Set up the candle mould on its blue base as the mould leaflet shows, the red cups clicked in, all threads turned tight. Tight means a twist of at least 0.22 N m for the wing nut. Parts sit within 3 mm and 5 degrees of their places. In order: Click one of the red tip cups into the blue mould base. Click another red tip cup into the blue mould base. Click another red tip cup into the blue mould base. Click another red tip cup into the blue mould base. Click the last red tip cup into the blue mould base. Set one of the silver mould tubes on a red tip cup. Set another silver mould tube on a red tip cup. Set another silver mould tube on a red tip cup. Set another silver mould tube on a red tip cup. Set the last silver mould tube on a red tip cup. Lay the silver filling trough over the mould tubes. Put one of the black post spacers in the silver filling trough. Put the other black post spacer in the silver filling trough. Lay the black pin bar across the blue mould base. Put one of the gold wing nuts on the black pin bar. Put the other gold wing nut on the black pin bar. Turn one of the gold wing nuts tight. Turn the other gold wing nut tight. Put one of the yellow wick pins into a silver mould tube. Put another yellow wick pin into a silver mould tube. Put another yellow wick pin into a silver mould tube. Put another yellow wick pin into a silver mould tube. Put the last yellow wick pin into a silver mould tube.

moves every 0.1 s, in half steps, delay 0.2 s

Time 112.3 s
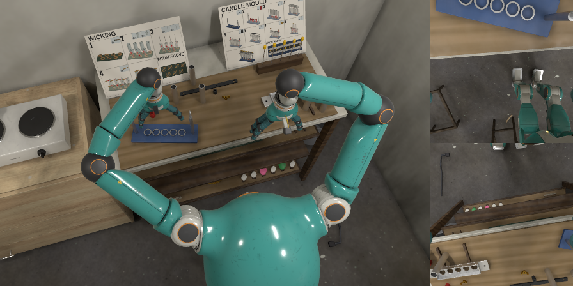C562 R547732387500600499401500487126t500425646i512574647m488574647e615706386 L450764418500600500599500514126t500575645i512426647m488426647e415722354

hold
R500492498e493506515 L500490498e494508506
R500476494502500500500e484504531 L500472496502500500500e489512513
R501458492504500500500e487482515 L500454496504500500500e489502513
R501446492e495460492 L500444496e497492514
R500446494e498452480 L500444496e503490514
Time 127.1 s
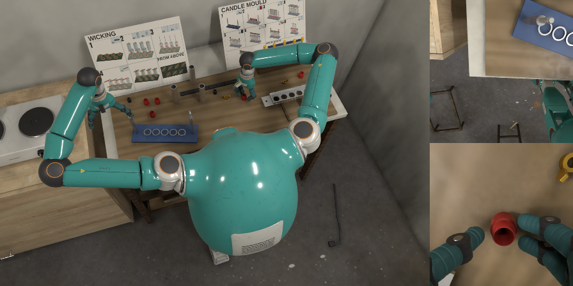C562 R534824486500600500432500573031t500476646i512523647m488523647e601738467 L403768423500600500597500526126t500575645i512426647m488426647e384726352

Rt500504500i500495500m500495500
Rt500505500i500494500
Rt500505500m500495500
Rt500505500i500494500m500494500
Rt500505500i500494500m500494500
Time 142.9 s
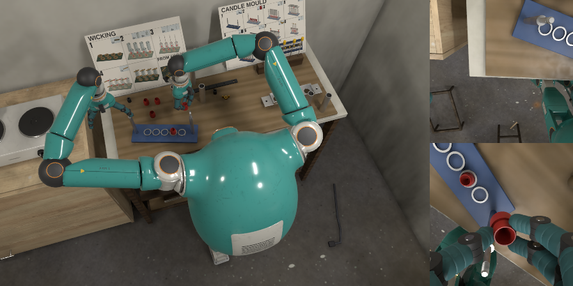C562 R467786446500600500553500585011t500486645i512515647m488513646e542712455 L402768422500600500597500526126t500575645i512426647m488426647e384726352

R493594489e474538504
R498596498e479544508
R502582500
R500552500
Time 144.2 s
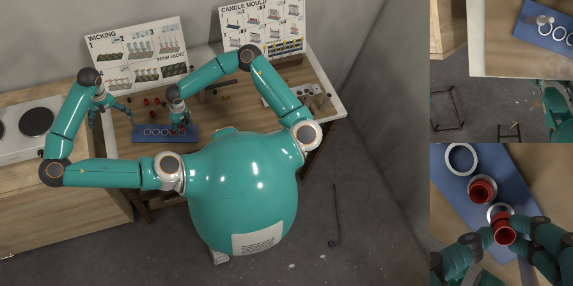C562 R463815440500600500553500585011t500486645i512515647m488513646e530725454 L402768423500600500597500526126t500575645i512426647m488426647e384726352

R496516498506500494500
R500516500
R500514500
R500514500
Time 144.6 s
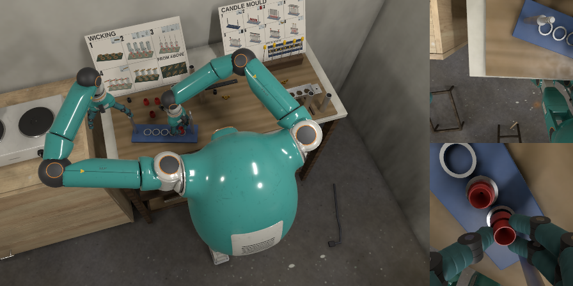C562 R462818439506600506552492585011t500486645i512515647m488513646e524726451 L402768422500600500597500526126t500575645i512426647m488426647e384726352

R500516500
R500518500
R500522500
R500522500
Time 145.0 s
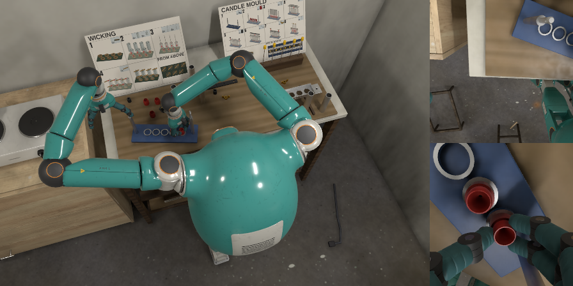C562 R462820440506600507552491585011t500486645i512515647m488513646e524728451 L403768423500600500597500526126t500575645i512426647m488426647e384726352

R500518500t500514494i500487495m500489496
R500506500
R500494500
R500490500
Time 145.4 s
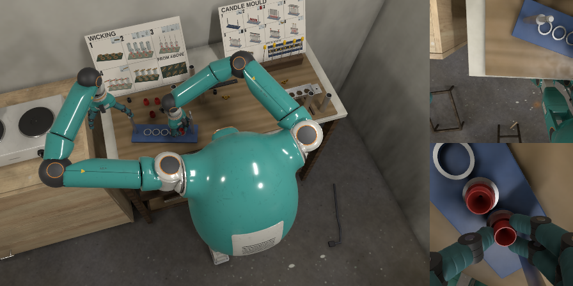C562 R462821439506600507553491585011t500487644i512515647m488513646e523728450 L403768422500600500597500526126t500575645i512426647m488426647e384726352

hold
R500492500500500500500
hold
R500494500t500511495i500490496m500492496 Lt500496500i500504500m500504500
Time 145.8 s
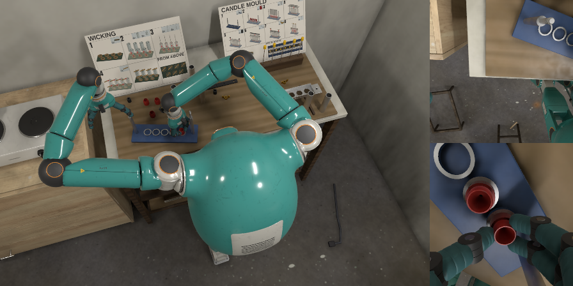C562 R462820439506600506552491585011t500486645i512515647m488513647e524728451 L402768423500600500597500526126t500575645i512426647m488426647e384726352

Rt500504499i500497499m500497499 L500502506t500488500i500512500m500512500
Rt500499500i500501500m500501500 L499504514t500488500i500512500m500512500
Rt500498500i500502500m500502500 L499504518t500490500i500511500m500511500
R500494500t500497500i500503500m500504500e498490496 L499504518t500493500i500511500m500511500
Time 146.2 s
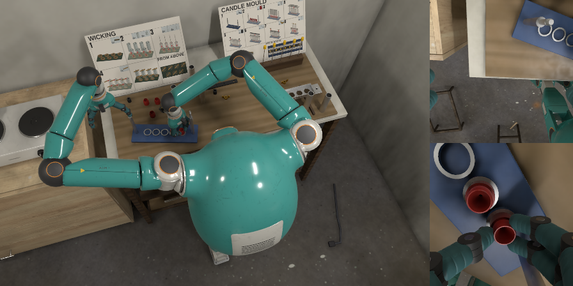C562 R462820439506600506552491585012t500485645i512516647m488513647e524728451 L402768423500600500597500526117t500568646i512434647m488434647e384726352

R500484500t500496500i500504500m500505500 L498506524t500494500i500511500m500511500
R502466500t500492500i500507500m500509500 L500508530t500494500i500511500m500511500
R505432508i500505500 L501508538t500494500i500511500m500511500
R512406521m500505500 L503510542500502500500t500493500i500511500m500511500
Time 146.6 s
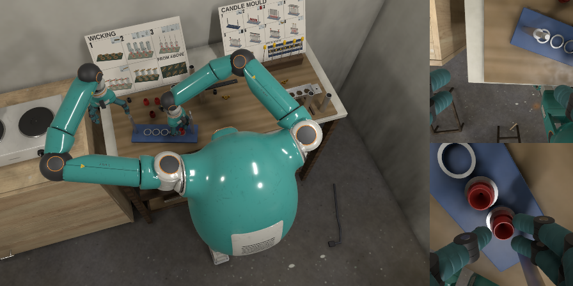C562 R462817439506600506552491585020t500481645i512519647m488517647e524726450 L402769428500600499597500526094t500558646i512447647m488447647e384726357

R528402546 L505512544t500492500i500511500m500511500
R547414572498500500500e569456521 L507514543t500491500i500512500m500512500
R561440591 L509520541t500491500i500512500m500512500
R570460600498500502500 L513526541t500491500i500512500m500512500
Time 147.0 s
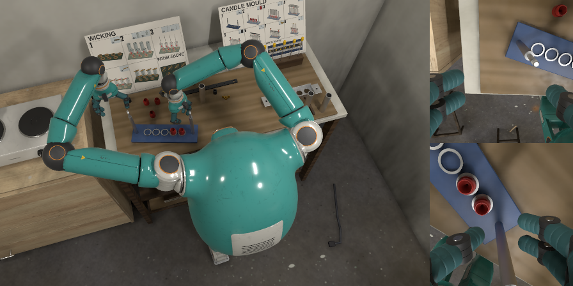C562 R466798447506600506552491585031t500476645i512523647m488523647e532717452 L403771437500600499597500525074t500550646i512459647m488459647e384727366

R580476601 L515532539t500492500i500512500m500512500
R585478599 L515530539502502500500t500489500i500506500m500506500
R587480589500500500500e583496520 L517532533t500488500i500505500m500505500
R590480579498500500500e583494512 L520534532t500488500
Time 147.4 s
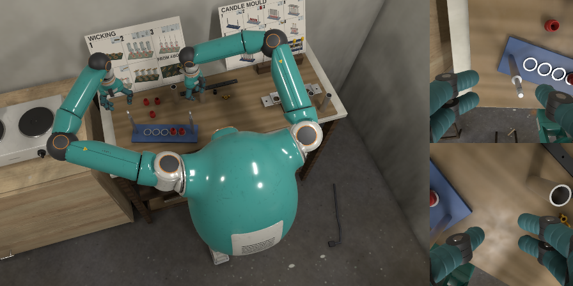C562 R483789468505600505553493585031t500475645i512523647m488523647e550714459 L405777446500600499597500525050t500540646i512473647m488473647e384728374

R593478567e584496508 L522536528t500496499i500505499m500505499
R596478560500500502500e584498505 L522536528500500500500t500487496i500511497m500511497
R598482550e586498499 L524540526t500496499i500502499m500502499
R599478542498500502500e587496491 L524536526t500488497i500506498m500506498
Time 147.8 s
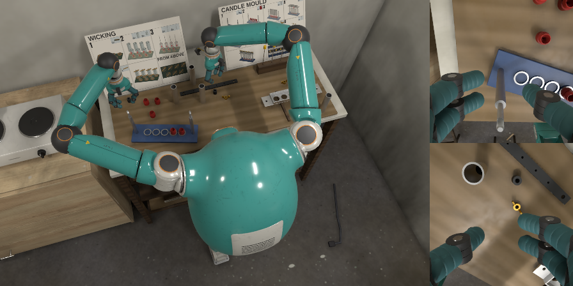C562 R502785485504600504552495585031t500475645i512523647m488523647e569713463 L410785453500600500597500524034t500529646i512477647m488477647e385731382

R602480532 L527538520t500502501i500494501m500494501
R605480522 L529536520t500503501
R605482512 L531538520500502500500t500505502
R608480504498500500500 L531538520
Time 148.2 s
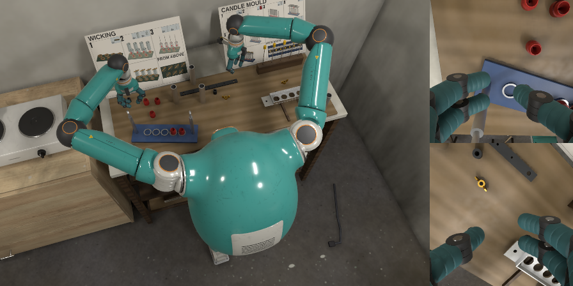C562 R524780493503600503553496585031t500475645i512523647m488523647e588713461 L415793458500600499597500524023t500521644i512481645m488481645e386734388

R613480495498500502500e592500457 L527538516e508508525
R614480485e595498445 L525536512
R616478473498500500500 L525536510
R617478465498500500500 L523534510
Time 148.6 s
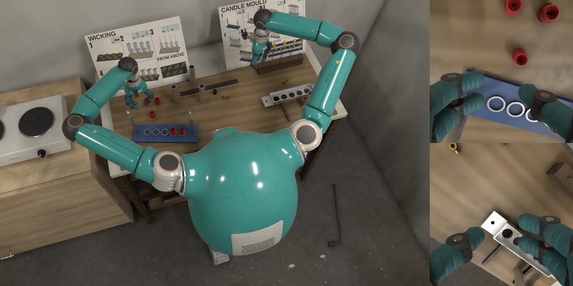C562 R549776493501600502553498585031t500475645i512523647m488523647e609713454 L421802462500600499597500523031t500525645i512477646m488477646e388737395

R618482457 L519536510
R618480449498500500500 L515528507
R617482443 L508520503
R607484442498500502500 L504514500
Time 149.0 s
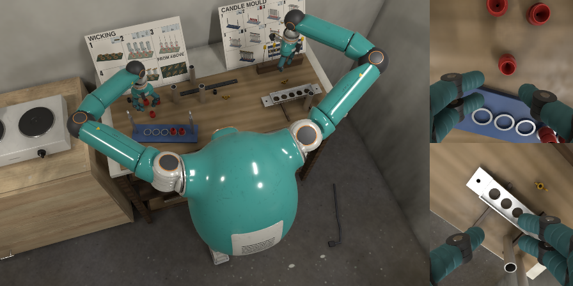C562 R574772485501600501552498585031t500475645i512523647m488523647e629716439 L426809464500600499597500523031t500525645i512476646m488476646e390740399

R580488452 L502512500
R551492468 L502512502
R523496486 L500508502
hold
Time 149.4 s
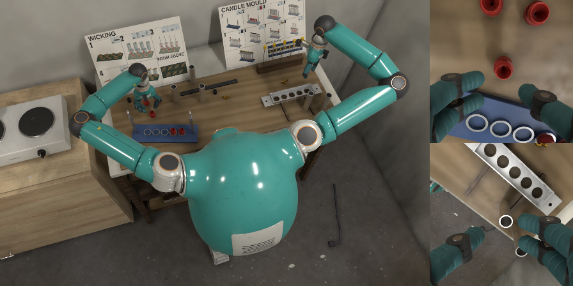C562 R595769474499600501552500585031t500475645i512523647m488523647e644724421 L427812464500600499597500523031t500525645i512476646m488476646e390742401

L500500500
hold
R500500500 L500502500
L502512504
L504524506
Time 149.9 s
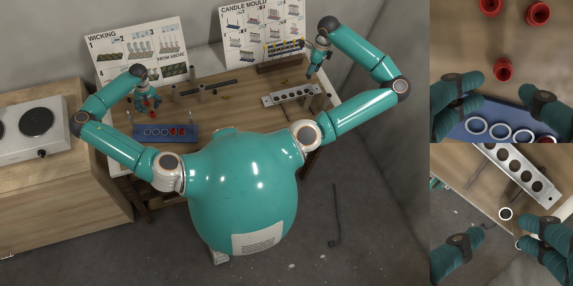C562 R596768473500600500552500585031t500475645i512523647m488523647e646726419 L427813464500600499597500523031t500525645i512476646m488476646e390742401

L504532504
L502534504
L502532502
L502526500
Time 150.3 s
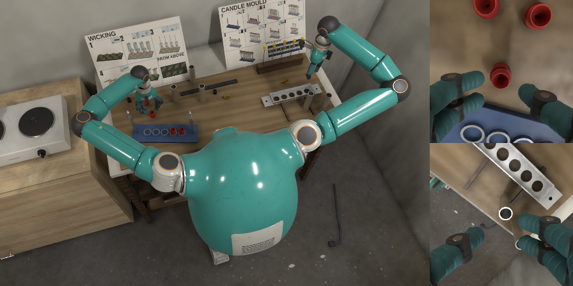C562 R596768473500600500552500585031t500475645i512523647m488523647e646725419 L428818465500600499597500523031t500525645i512476646m488476646e391744402

L500514500
L500504500
hold
L500500500
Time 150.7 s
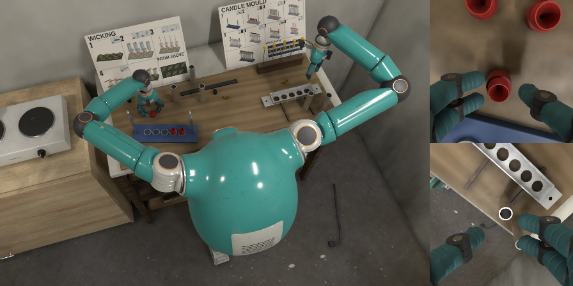C562 R596768473500600500552500585031t500475645i512523647m488523647e646725419 L428823465500600499597500523031t500525645i512476646m488476646e391747403

Lt500496500i500503500m500503500
Lt500495500i500504500m500504500
Lt500495500
Lt500495500i500504500m500504500
Lt500495500i500504500m500504500
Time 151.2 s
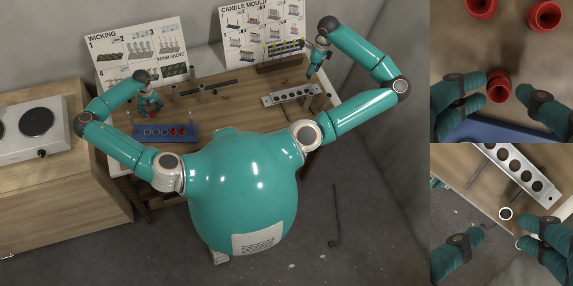C562 R596768473500600500552500585031t500475645i512523647m488523647e646725419 L428823465500600499597500523025t500521645i512479646m488479646e391747403

Lt500495500
Lt500495500i500504500m500504500
Lt500495500i500504500m500504500
Lt500501500m500499500
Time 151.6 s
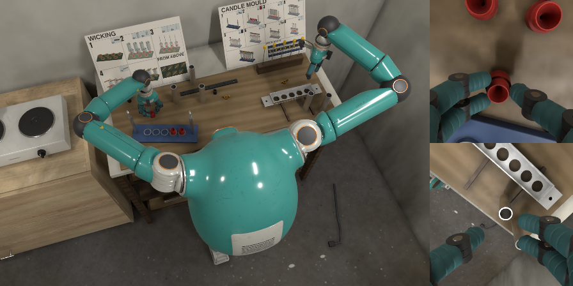C562 R596768473500600500552500585031t500475645i512523647m488523647e646725419 L428823465500600499597500523016t500516645i512483646m488483646e391747403

Lt500498499i500499500m500501500
Lt500492497i500504499m500505499
Lt500486494i500507497m500510497
L500498500t500488495i500508497m500509497
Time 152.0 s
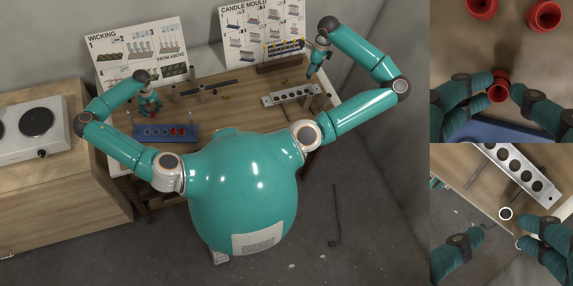C562 R596768473500600500552500585031t500475645i512523647m488523647e646725419 L428823465500600499597500523015t500515646i512484646m488483647e391747403

L502486498i500509497m500510497
L508468495m500511496
L529454482t500489496
L551450466i500509497
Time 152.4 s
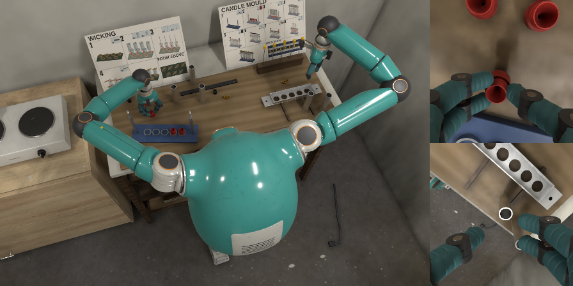C562 R596768473500600500552500585031t500475645i512523647m488523647e646725419 L428821465500600499597500523011t500512645i512485646m488483647e391746403

L554464444i500510496
L544484425t500488495m500512496
L509498414t500486494i500512496m500513495
L476502416t500485493i500512495e470480427
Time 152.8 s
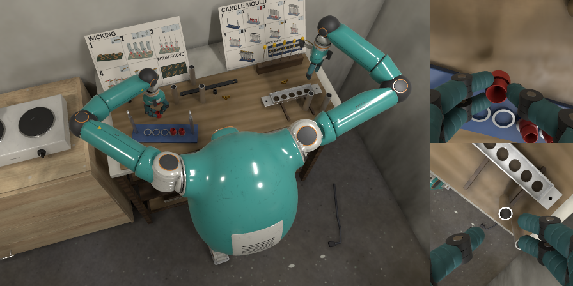C562 R596768473500600500552500585031t500475645i512523647m488523647e646725419 L438812456500600500597500523011t500513645i512485646m488484647e390742401

L467500435
L471500458
L481502481
L492500493
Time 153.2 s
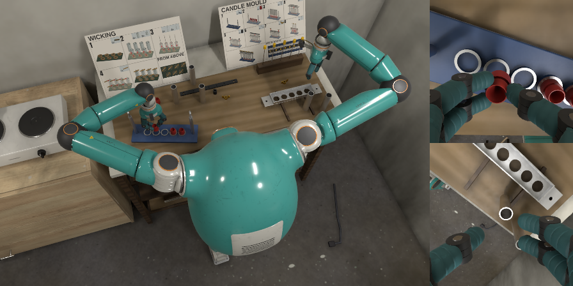C562 R596768473500600500552500585031t500475645i512523647m488523647e646725419 L435812440500600500597500523011t500512645i512485646m488484647e385738388

hold
hold
hold
L505512510500500506500
L511522517497500512500
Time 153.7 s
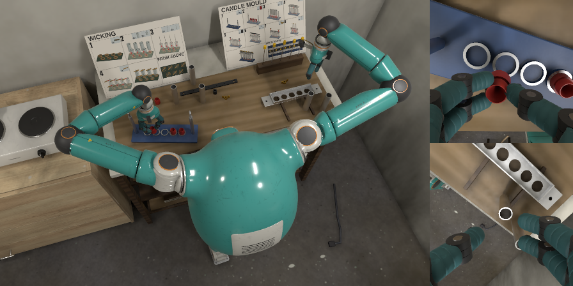C562 R596768473500600500552500585031t500475645i512523647m488523647e646725419 L433812438500600499597500523011t500512645i512485646m488484647e384738384

L511526517497500510500
L505524510499502508500
L502520502500500504500
L500514500
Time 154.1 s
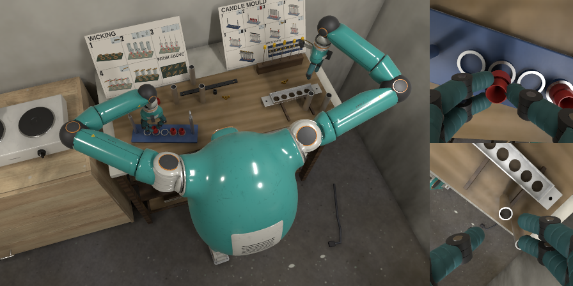C562 R596768473500600500552500585031t500475645i512523647m488523647e646725419 L434816441494600498597506523011t500512645i512485646m488484647e386740391

L500516500t500486494m500514495
L500518500
L500518500
L500522500
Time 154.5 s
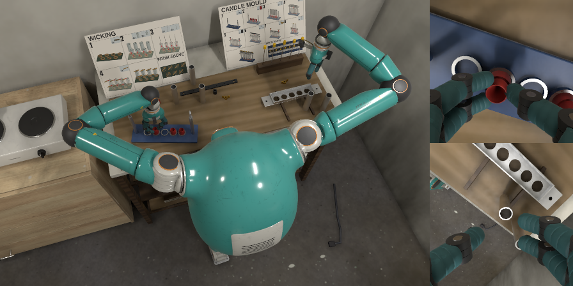C562 R596768473500600500552500585031t500475645i512523647m488523647e646725419 L435820441493600498597508523011t500512645i512485646m488484647e386742393

hold
L498516500t500486493m500513495
L498504500
L498490500
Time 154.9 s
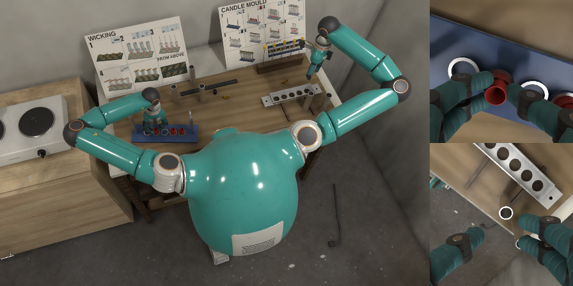C562 R596768473500600500552500585031t500475645i512523647m488523647e646725419 L435821441492600498597508523011t500512645i512485646m488483646e386743393

L498488500
hold
hold
hold
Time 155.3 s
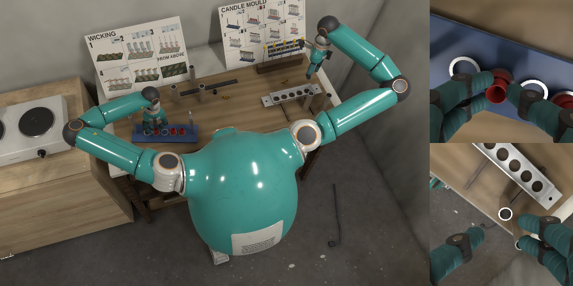C562 R596768473500600500552500585031t500475645i512523647m488523647e646726419 L435820441493600497597508523011t500512644i512485646m488483646e386743393

Lt500488495i500507497m500509497
Lt500496498i500502499m500503499
Lt500501500i500498500m500499500
Lt500502500i500497500m500498500
Lt500503499i500496500m500497499
